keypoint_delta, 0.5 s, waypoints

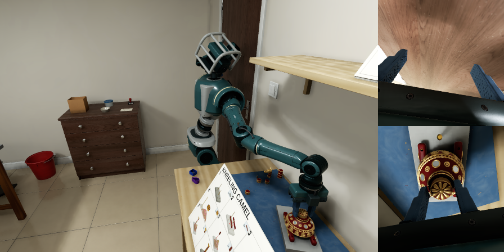R 400 612 555, 2 100 0, 100 -2 -1, 43. L 243 325 1813, 77 55 32, 37 3 -93, 110. Base. Camera 733, -1 41 91, 100 3 0

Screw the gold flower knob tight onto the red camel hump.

R500500499544500494456501508 L500500500 B500500500
